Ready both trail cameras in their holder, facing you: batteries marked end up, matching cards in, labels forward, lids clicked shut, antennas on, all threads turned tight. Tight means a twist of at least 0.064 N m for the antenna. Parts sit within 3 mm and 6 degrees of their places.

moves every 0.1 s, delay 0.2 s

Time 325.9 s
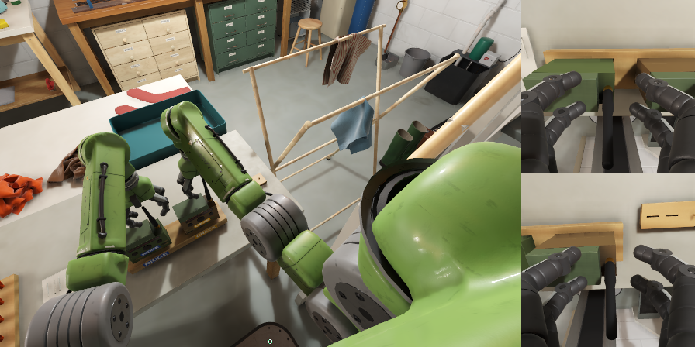C552 R459651355500600500584500554055t519464647i518535647m482534647r482467646e510603298 L424652332500600500585500553056t518536647i518464647m482466646r482534646e444597257

Rr500499500 Lm500499500r500501500
hold
hold
L500500499
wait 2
B499500500
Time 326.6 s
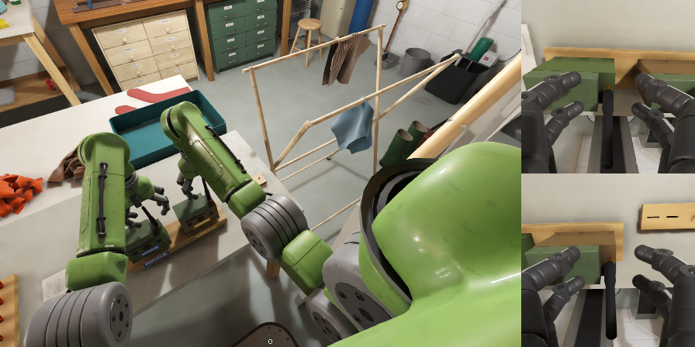C552 R459652355500600500584500554056t519464647i518535646m482536647r482465646e510603298 L424652332500600500584500555056t518536647i518464647m482464647r482536646e444597257

B492500500
B480500500
B466500500
L504496493 B454500500
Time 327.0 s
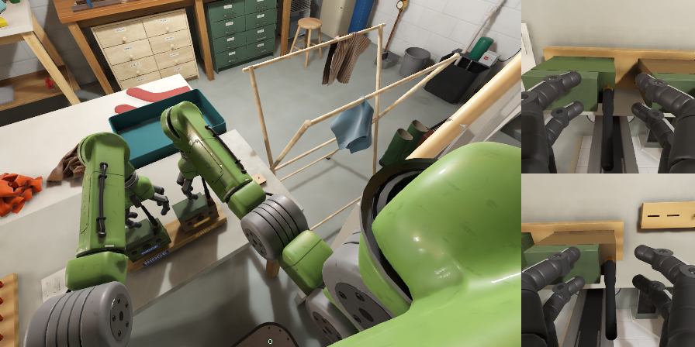C552 R460652354500600499584500554056t519464647i518535646m482536647r482465646e510603297 L424653331500600500584500555056t518536647i518464647m482464646r482536646e444597257

B445500501
B441500501
B442500501
B445500500
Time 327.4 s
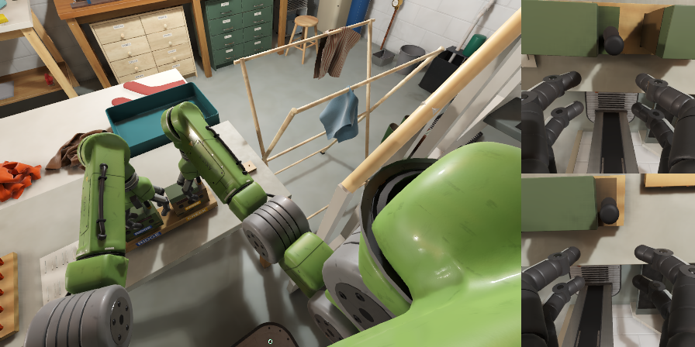C552 R460651354500600500584500554056t519464647i518535646m482536647r482465646e509603299 L424652331500600500584500555056t518536647i518464647m482464646r482536646e442597259

B453500500
B464500500
B476500501
B489500500
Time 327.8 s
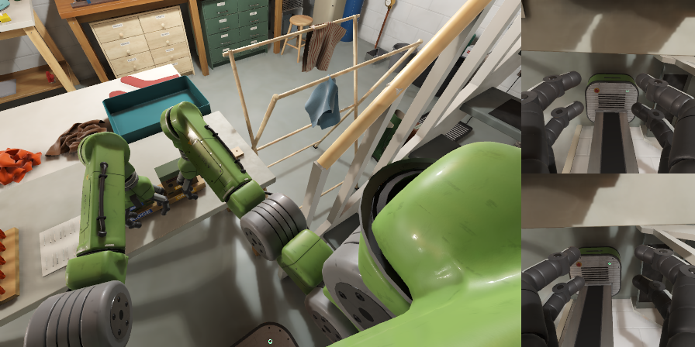C551 R459651356500600500584500554056t519464647i518536646m482536647r482465646e507603301 L423652333500600500584500555056t518536647i518464647m482464646r482536646e441597261

hold
hold
hold
hold
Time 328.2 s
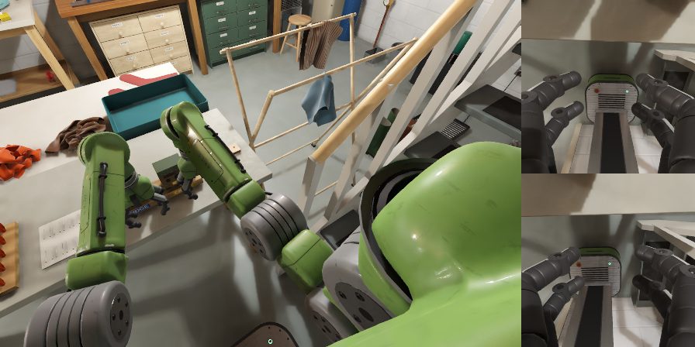C551 R459651356500600500584500554056t519464647i518536646m482536647r482465646e509603299 L423652333500600500584500555056t518536647i518464647m482464646r482536646e443597259

hold
hold
hold
hold
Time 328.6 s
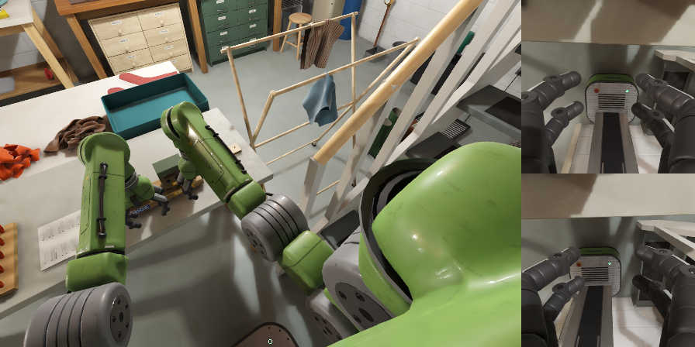C552 R459651355500600500584500554056t519464647i518536646m482536647r482465646e510603297 L424652332500600500584500555056t518536647i518464647m482464646r482536646e444597257

hold
hold
hold
hold
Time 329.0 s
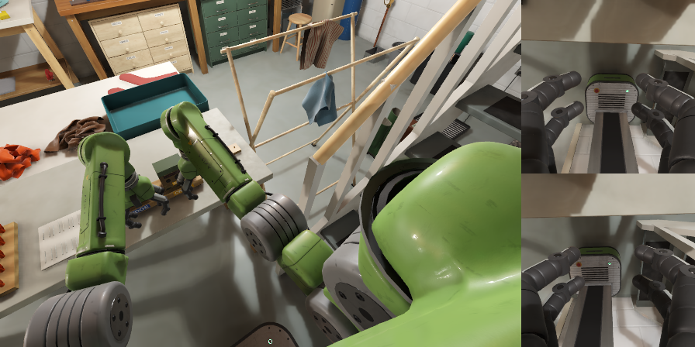C552 R459652355500600500584500554056t519464647i518535646m482536647r482465646e510603298 L424652332500600500584500555056t518536647i518464647m482464646r482536646e444597257

hold
hold
hold
hold
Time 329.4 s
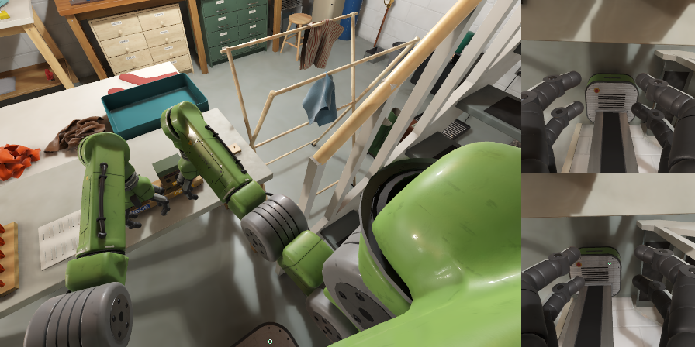C552 R459651355500600500584500554056t519464647i518536646m482536647r482465646e510603298 L424652332500600500584500555056t518536647i518464647m482464646r482536646e444597257

hold
hold
hold
hold
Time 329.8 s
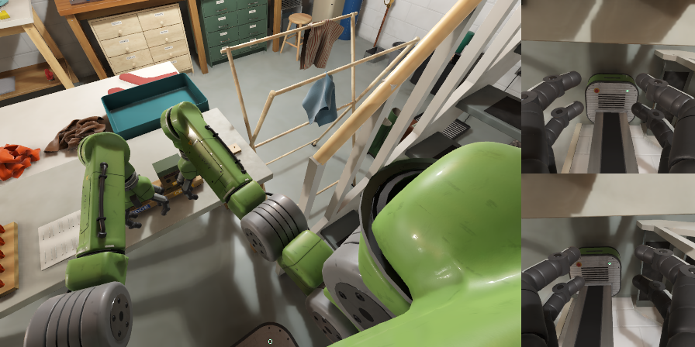C552 R459652355500600500584500554056t519464647i518536646m482536647r482465646e510603298 L424652332500600500584500555056t518536647i518464647m482464646r482536646e444597257

hold
hold
hold
hold
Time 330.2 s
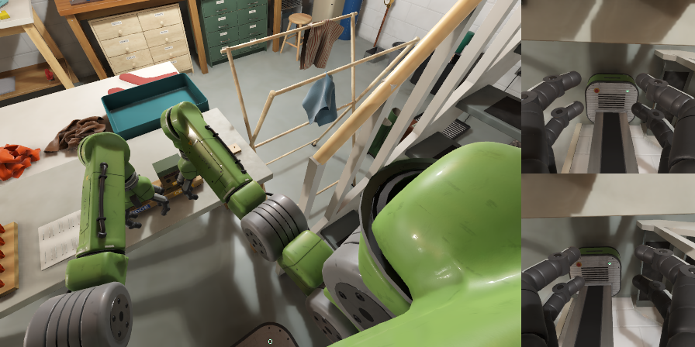C552 R459652355500600500584500554056t519464647i518536646m482536647r482465646e510603298 L424652332500600500584500555056t518536647i518464647m482464646r482536646e444597257

done
